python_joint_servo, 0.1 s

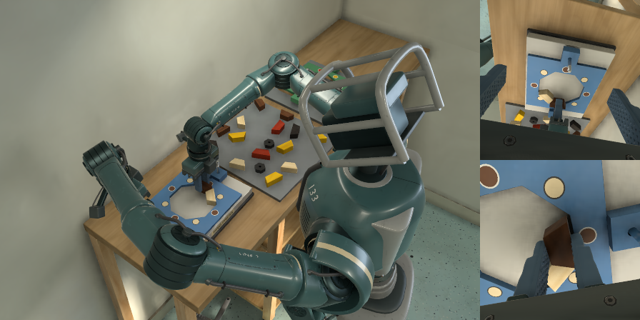R joints 99 28 -110 93 -82 75 75, 481 -112 75, -1 0 -100, -22 -98 0, 25. L joints 128 31 -126 80 -41 78 108, 510 157 255, -7 -28 -96, 97 -26 0, 110. Torso joints 405. Base. Camera 6 758 1139, 27 -66 -70, -93 -38 0
right.servo_j([1.736, 0.496, -1.912, 1.623, -1.427, 1.303, 1.304])
right.gripper.move(0.025)
left.servo_j([2.227, 0.549, -2.201, 1.389, -0.707, 1.360, 1.893])
left.gripper.move(0.110)
torso.move(0.405)
base.move(0.000, 0.000, 0.000)

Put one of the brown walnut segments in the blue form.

right.servo_j([1.719, 0.502, -1.921, 1.631, -1.446, 1.284, 1.310])
right.gripper.move(0.000)
left.servo_j([2.227, 0.550, -2.201, 1.390, -0.707, 1.360, 1.893])
